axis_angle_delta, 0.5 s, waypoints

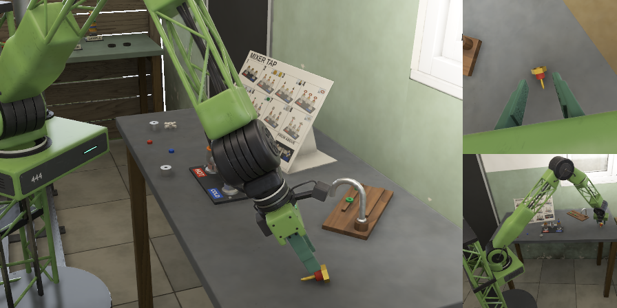R 955 -166 44, 44 24 -87, 49 -87 1, 45. Base. Camera 1212 -976 616, -42 81 -40, 89 46 0

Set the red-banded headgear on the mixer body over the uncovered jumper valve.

position: 1.8 1.0 -3.5
base: 0.0 0.0 0.0
